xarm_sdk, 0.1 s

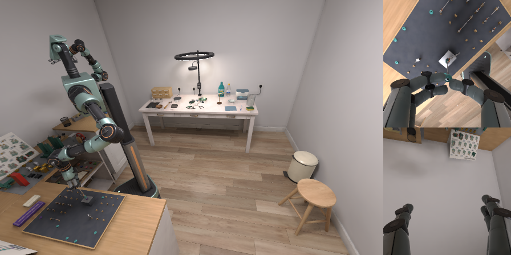R 102 -430 1647, 79 -46 -39, 52 85 5, 126, tips 0 -75 146, 12 74 147, -12 74 147. L 299 394 1022, 0 0 -100, -17 -99 0, 3, tips 0 12 129, 12 -11 131, -12 -6 129. Base. Camera 83 1347 1785, -50 -68 -54, -78 62 -7
right.set_servo_cartesian([101.8, -429.7, 1647.4, 172.3, 66.7, 141.4])
right.set_gripper_position(850)
right.move_thumb(0.0, -74.9, 145.6)
right.move_index(11.5, 73.6, 146.7)
right.move_middle(-11.5, 73.6, 146.7)
left.set_servo_cartesian([298.7, 393.8, 1021.6, 179.9, 0.0, -9.9])
left.set_gripper_position(19)
left.move_thumb(0.0, 11.7, 129.3)
left.move_index(11.5, -10.9, 130.6)
left.move_middle(-11.5, -5.7, 129.2)
base.move(0.0, 0.0, 0.0)

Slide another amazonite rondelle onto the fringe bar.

right.set_servo_cartesian([102.0, -429.8, 1647.3, 172.3, 66.6, 141.4])
left.set_servo_cartesian([298.5, 394.0, 1013.1, 179.9, 0.0, -9.9])
left.set_gripper_position(1)
left.move_thumb(0.0, 9.4, 128.0)
left.move_index(11.5, -7.5, 129.1)
left.move_middle(-11.5, -5.6, 129.3)
base.move(-0.2, 0.0, 0.0)
